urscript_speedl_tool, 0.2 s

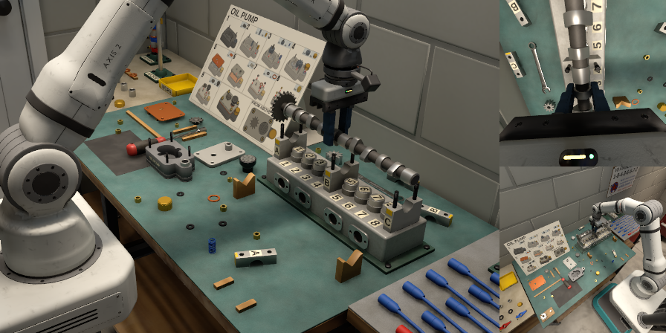R 180 543 1112, 0 100 -1, -82 -1 -57, 28. Base. Camera 709, 1 48 88, 100 -1 0

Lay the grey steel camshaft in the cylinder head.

speedl(in_tool([0.000, 0.000, 0.079, 0.00, 0.00, 0.00]), a=5)
rq_move(214)
set_base([0.000, 0.000, 0.00])
